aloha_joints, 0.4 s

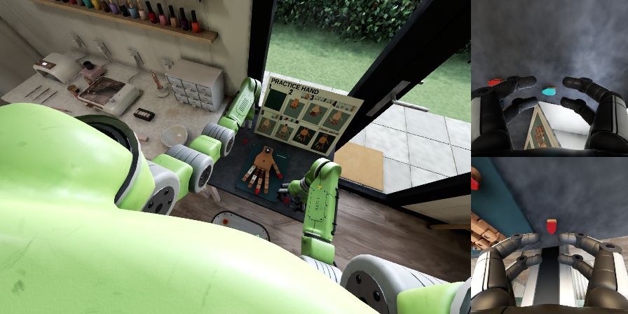R joints -3 -51 82 63 136 142 -124, 302 -137 37, -29 17 -94, -29 -95 -8, 25, tips 19 -21 131, 18 20 131, -18 20 131, -18 -20 131. L joints -2 38 12 42 143 113 -21, 642 180 29, -1 0 -100, 97 24 -1, 36, tips 18 26 131, 18 -26 131, -18 -26 131, -18 26 131. Torso joints 695. Base. Camera 91 24 761, 41 17 -90, 38 -93 0
[-0.032, 0.663, 0.208, 0.734, 2.499, 1.964, -0.369, 0.28, 0.018, 0.026, 0.131, 0.018, -0.026, 0.131, -0.018, -0.026, 0.131, -0.018, 0.026, 0.131, -0.058, -0.890, 1.425, 1.105, 2.374, 2.480, -2.157, 0.20, 0.019, -0.021, 0.131, 0.018, 0.020, 0.131, -0.018, 0.020, 0.131, -0.018, -0.020, 0.131, 0.695, 0.000, 0.000, 0.000]

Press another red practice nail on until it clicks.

[-0.033, 0.659, 0.209, 0.739, 2.500, 1.961, -0.368, 0.28, 0.018, 0.026, 0.131, 0.018, -0.026, 0.131, -0.018, -0.026, 0.130, -0.018, 0.026, 0.131, -0.057, -0.862, 1.372, 1.108, 2.404, 2.437, -2.131, 0.19, 0.019, -0.019, 0.131, 0.018, 0.019, 0.131, -0.018, 0.019, 0.131, -0.018, -0.019, 0.131, 0.695, 0.000, 0.000, 0.000]
